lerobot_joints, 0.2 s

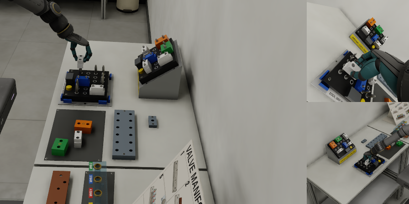R joints -37 8 6 118 -48 34 79, 415 246 102, 0 1 -100, 100 0 0, 17, tips 12 25 104, 18 54 105, 4 55 105. Torso joints 525. Base. Camera 568 -1222 880, 8 83 -55, 100 -5 8
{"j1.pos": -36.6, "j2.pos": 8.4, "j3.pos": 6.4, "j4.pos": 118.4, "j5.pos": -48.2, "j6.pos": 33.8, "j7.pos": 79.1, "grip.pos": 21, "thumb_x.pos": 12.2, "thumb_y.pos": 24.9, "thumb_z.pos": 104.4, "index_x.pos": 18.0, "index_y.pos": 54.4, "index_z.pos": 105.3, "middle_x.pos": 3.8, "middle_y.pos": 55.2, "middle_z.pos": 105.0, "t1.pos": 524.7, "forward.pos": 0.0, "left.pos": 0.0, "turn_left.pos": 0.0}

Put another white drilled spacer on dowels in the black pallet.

{"j1.pos": -37.2, "j2.pos": 8.8, "j3.pos": 6.4, "j4.pos": 118.5, "j5.pos": -49.4, "j6.pos": 34.5, "j7.pos": 80.9, "grip.pos": 3, "thumb_x.pos": 13.5, "thumb_y.pos": 37.9, "thumb_z.pos": 100.4, "index_x.pos": 17.4, "index_y.pos": 44.6, "index_z.pos": 102.3, "middle_x.pos": 3.9, "middle_y.pos": 51.8, "middle_z.pos": 103.7, "t1.pos": 524.7, "forward.pos": 0.0, "left.pos": -0.1, "turn_left.pos": 0.0}
